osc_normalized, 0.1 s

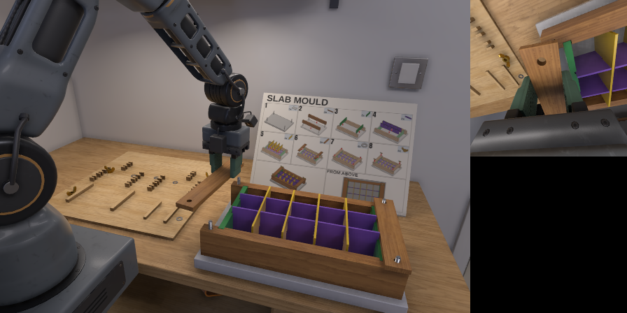R 442 -182 143, 0 0 -100, -15 -99 0, 39. Base. Camera -201 -400 463, 88 27 -39, 30 -96 1

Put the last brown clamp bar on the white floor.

[-0.005, -0.036, -0.023, 0.003, -0.001, 0.063, 0.38, 0.000, 0.000, 0.000]
